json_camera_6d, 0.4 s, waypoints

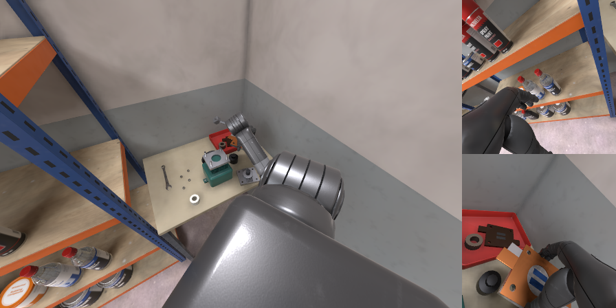R 61 -63 782, 4 65 76, 43 -70 57, 90, tips 15 -7 125, 23 98 125, 6 98 126, -10 43 56, -22 42 51. L -394 439 375, 0 67 74, 80 44 -40, 96, tips 15 12 123, 21 -106 124, 4 -106 125, -13 -107 122, -28 -104 102. Base. Head -58 47. Camera 716, 0 -68 -74
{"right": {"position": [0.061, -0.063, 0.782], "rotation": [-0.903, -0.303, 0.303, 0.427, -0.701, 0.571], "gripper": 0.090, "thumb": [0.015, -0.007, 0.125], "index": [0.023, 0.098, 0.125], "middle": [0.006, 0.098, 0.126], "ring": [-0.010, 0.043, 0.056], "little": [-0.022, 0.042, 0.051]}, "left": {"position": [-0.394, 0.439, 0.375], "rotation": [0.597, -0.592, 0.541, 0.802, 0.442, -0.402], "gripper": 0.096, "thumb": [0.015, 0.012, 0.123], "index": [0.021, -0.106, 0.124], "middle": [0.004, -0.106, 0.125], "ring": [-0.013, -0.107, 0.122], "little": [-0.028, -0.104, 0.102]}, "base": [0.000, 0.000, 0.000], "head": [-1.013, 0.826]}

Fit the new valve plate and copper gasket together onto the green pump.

{"right": {"position": [-0.007, -0.052, 0.732], "rotation": [-0.999, 0.048, -0.003, -0.039, -0.767, 0.641], "gripper": 0.075, "thumb": [0.016, 0.025, 0.127], "index": [0.022, 0.078, 0.127], "middle": [0.006, 0.082, 0.125], "ring": [-0.011, 0.043, 0.056], "little": [-0.022, 0.042, 0.051]}, "left": {"position": [-0.394, 0.439, 0.375], "rotation": [0.597, -0.592, 0.541, 0.802, 0.441, -0.403], "gripper": 0.096, "thumb": [0.015, 0.012, 0.123], "index": [0.021, -0.106, 0.124], "middle": [0.004, -0.106, 0.125], "ring": [-0.013, -0.107, 0.122], "little": [-0.028, -0.104, 0.102]}, "base": [0.000, 0.000, 0.000], "head": [-1.012, 0.826]}
